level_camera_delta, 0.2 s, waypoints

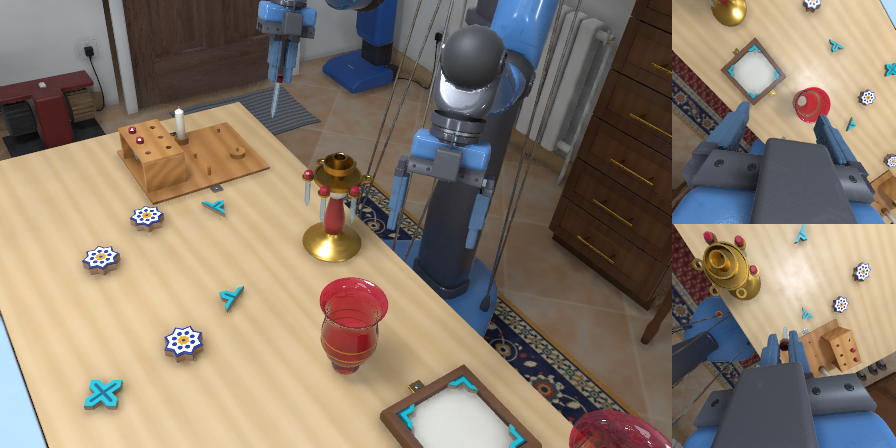R -64 538 1055, -8 96 -28, -94 -17 -30, 16. L 167 528 630, -10 94 -33, -96 0 28, 94. Base. Camera 843, 5 64 76, 100 -7 0

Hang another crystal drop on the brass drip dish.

R528496485499484502497 L500500500
